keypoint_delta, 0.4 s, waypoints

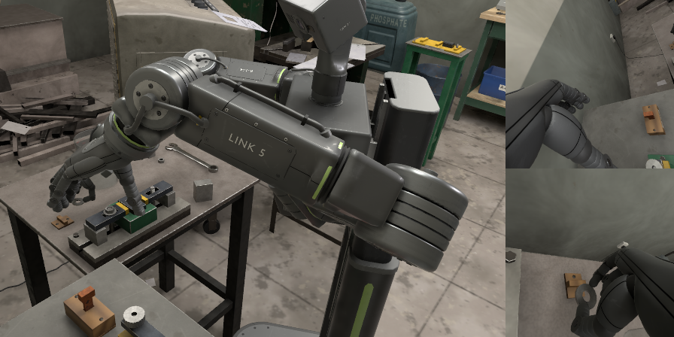R -390 708 931, 0 100 0, -98 0 -18, 14, tips 15 20 91, 15 56 92, 5 37 55, -8 34 50, -18 34 44. L -170 367 485, 0 100 0, 99 0 -17, 81, tips 13 10 103, 18 -89 104, 3 -90 105, -11 -90 102, -24 -88 86. Base. Camera 1548, 4 52 85, 100 -8 0

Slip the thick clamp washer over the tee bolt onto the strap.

R578457514485501491513501510t500504498i501495498m500501499r500500500l500500500 L501500500499500499499500499 B500500500
